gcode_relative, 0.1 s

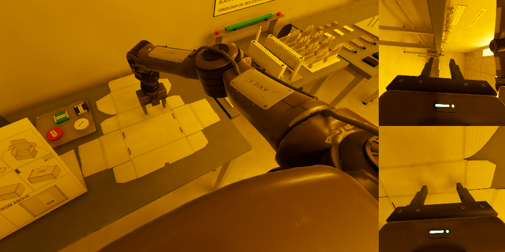R 644 -145 29, 8 -1 -100, -4 -100 0, 74. L 218 28 2, 47 -88 0, 0 0 100, 39. Base. Camera 118 -33 668, 48 -26 -83, -47 -88 0

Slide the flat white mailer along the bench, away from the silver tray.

T1 G91 G1 X-0.6 Y-0.2 Z-2.5
